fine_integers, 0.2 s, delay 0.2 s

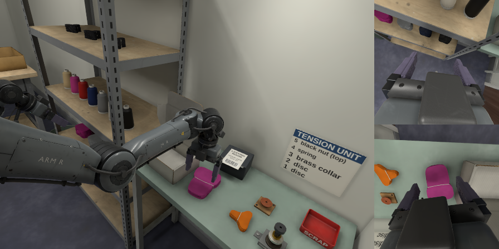R 606 -398 901, -9 0 -100, -7 100 0, 94. L 441 220 957, 63 0 -78, 0 -100 1, 94. Base. Camera 70 -634 1440, 74 44 -51, 55 -83 9
60552,-39764,90118,1044,-30533,30,9400,44084,22043,95652,29562,27,10475,9400,0,0,0

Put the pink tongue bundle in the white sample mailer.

60280,-39804,83800,768,-30550,40,9400,44084,22044,95656,29564,24,10478,9400,1,-6,0
